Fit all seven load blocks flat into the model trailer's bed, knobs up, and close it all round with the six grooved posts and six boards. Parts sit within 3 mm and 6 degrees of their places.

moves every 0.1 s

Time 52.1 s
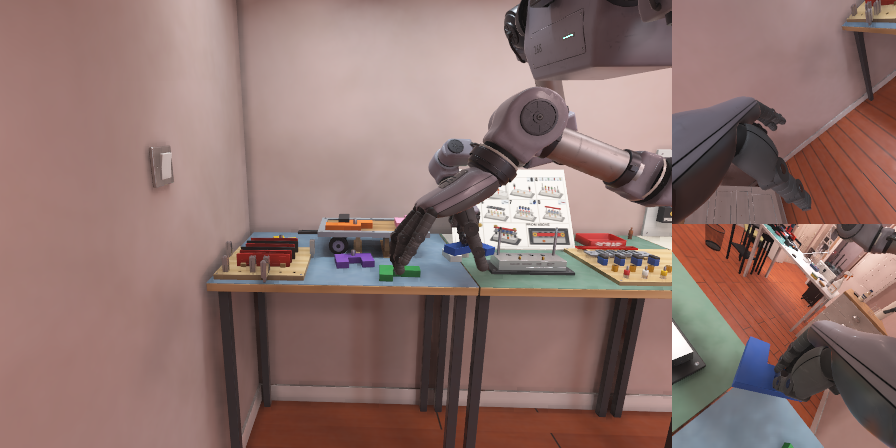C515 R592574512500600500530500404005t515536624i521556626m505556625r488543555l472541551e660511529 L540545381501600490600498491096t515512623i526395624m505394625r484394622l460398603e641519386

R494497506500512500500
R492497507500516500500
R490497509499521500500
R489496510499523500500
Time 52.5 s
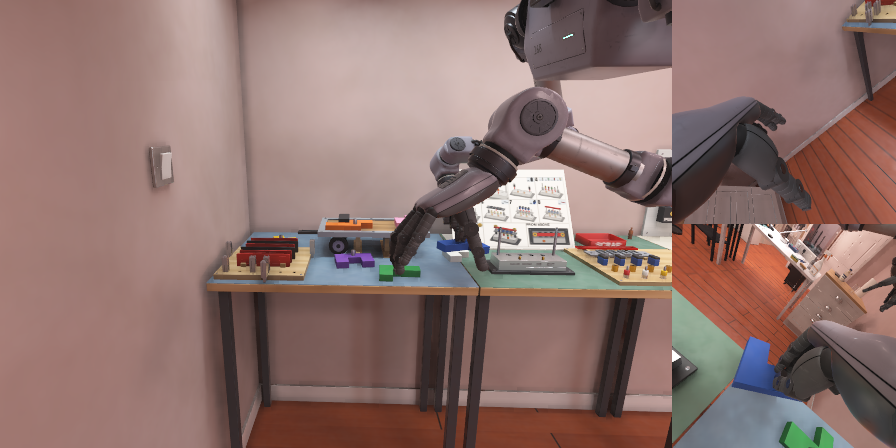C515 R589573515500600500507500400005t515536624i521556626m505556625r488543555l472541550e662507539 L540545381501600491600498491096t515512623i526395624m505394625r484394622l460398603e641519386

R488496511500525500500
R488496510500525500500
R488496510499525500500
R488495511499525501500
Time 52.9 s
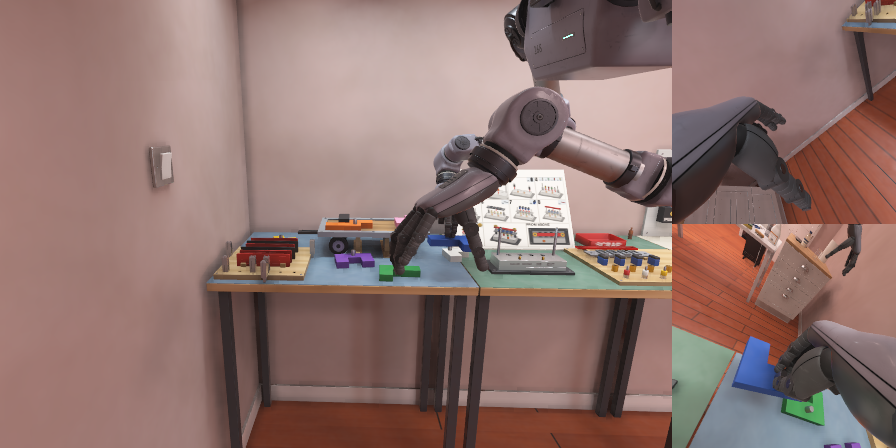C515 R584571519501600499470499405005t515536624i521556626m505556625r488543555l472541550e664499550 L540545381501600491600498491096t515512623i526395624m505394625r484394622l460398603e641519386

R488496510500525501500
R488496510500525500500
R488496510500525500500
R488496511500525501500
